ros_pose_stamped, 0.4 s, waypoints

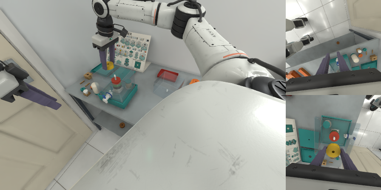R 606 -317 248, 20 7 -98, -29 96 1, 56. L 526 -13 260, 0 -26 -97, 100 3 -1, 30. Base. Head -49 49. Camera 122 -59 569, 44 -50 -75, -75 -66 0
right_pose: {position: {x: 0.6056, y: -0.3167, z: 0.2485}, orientation: {x: -0.144, y: 0.984, z: 0.018, w: 0.105}}
right_gripper: {position: 0.0565}
left_pose: {position: {x: 0.5257, y: -0.0129, z: 0.2603}, orientation: {x: 0.689, y: 0.712, z: -0.093, w: 0.093}}
left_gripper: {position: 0.0299}
base: {forward: 0.0000, left: 0.0000, turn_left: 0.000}
head: {pan: -0.850, tilt: 0.848}

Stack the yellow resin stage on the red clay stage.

right_pose: {position: {x: 0.5808, y: -0.3253, z: 0.2084}, orientation: {x: -0.144, y: 0.984, z: 0.018, w: 0.104}}
right_gripper: {position: 0.0508}
left_pose: {position: {x: 0.5255, y: -0.0129, z: 0.2604}, orientation: {x: 0.689, y: 0.712, z: -0.093, w: 0.093}}
